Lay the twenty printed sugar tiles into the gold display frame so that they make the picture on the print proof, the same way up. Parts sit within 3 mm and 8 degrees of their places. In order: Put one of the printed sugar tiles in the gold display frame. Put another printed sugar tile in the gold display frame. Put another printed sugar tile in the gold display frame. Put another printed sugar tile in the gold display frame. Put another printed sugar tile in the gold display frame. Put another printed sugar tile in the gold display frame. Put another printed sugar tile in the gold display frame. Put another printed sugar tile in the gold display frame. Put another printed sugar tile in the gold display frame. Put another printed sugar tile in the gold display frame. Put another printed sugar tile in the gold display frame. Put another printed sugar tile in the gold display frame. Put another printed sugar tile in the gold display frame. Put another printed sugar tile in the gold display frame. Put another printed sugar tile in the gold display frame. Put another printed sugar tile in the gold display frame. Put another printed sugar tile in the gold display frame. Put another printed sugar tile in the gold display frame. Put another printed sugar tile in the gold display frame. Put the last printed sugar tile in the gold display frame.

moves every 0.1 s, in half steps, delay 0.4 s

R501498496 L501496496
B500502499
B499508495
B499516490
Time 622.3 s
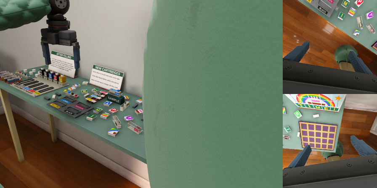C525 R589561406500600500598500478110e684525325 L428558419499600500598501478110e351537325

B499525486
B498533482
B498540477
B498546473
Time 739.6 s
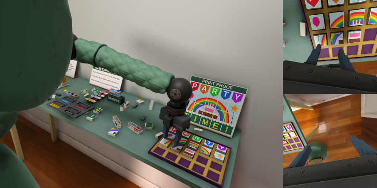C525 R645561348500600500585500447110e638548229 L533620395500600500560500420047e418544444

L412498530500540500500e411518496
L412500530500542500500
L412500530500542500500
L415502529500540500500
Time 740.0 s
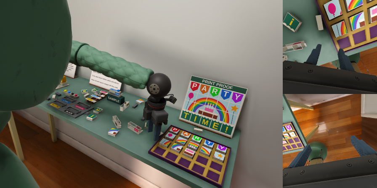C525 R645561348500600500585500447110e638548229 L516619401500600500534500406047e399546446

L415502529502540501500
L417504528502542501500e414518480
L424504526500542500500e425514478
L438502522499542502500
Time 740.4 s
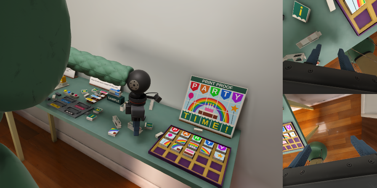C525 R645561348500600500585500447110e638548229 L499619408501600500505500400047e378550444

L453502516500538500500
L477500507500524500500
hold
L498498499
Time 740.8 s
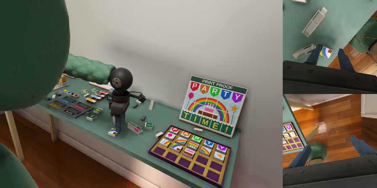C525 R645561348500600500585500447110e638548229 L482620413501600500476500403047e359553440

L498498499
L498502499
L498522499500498500500
L498544499
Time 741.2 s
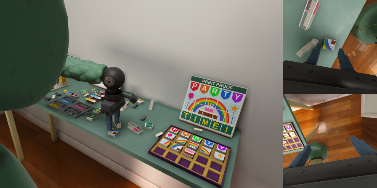C525 R645561348500600500585500447110e638548229 L476621416500600500459500409047e352555437

L498544499500498500500
L498528499500498500484
L498510499
hold
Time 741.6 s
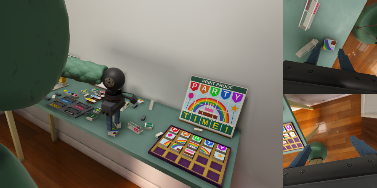C525 R645561348500600500585500447110e638548229 L476623416500600500459500409047e353556438

hold
hold
L498498499500500500495
L498496499
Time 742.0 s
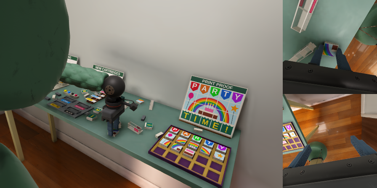C525 R645561348500600500585500447110e638548229 L477629416500600500460500408035e353559438

L498492499
L498484499
L498466499e506486500
L501450498501502498500e507476498
L517450493501514498500
L535464484500526500500
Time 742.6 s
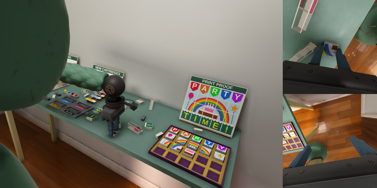C525 R645561348500600500585500447110e638548229 L477629416500600500460500408035e353559438

L558482477500536500500
L571490471500538500500
L578492467500540500500e603490527
L576492468501540498500e596486521
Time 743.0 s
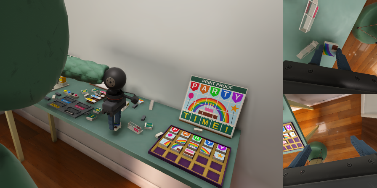C525 R645560348500600500585500447110e638548229 L479620415500600500455500411035e354555438

L578492469501542498500
L576494468501542498500
L576496468500540500500
L576496468500540500500e600500510
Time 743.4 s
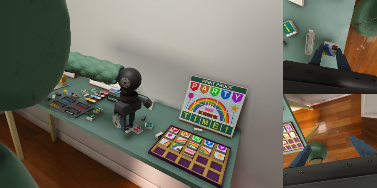C525 R645561348500600500585500447110e638548229 L494618409499600500433499426035e371552443

L578496469501540498500e599500505
L578496469499540497500e596502502
L575498470499540497500
L575500470501540498500
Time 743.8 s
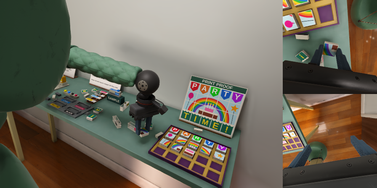C525 R645561348500600500585500447110e638548229 L510618403499600500414499449035e390551446

L576510468501540498500
L576518468500542500500e597518492
L575516470500540500500e594518489
L576508468501540498500e591516486
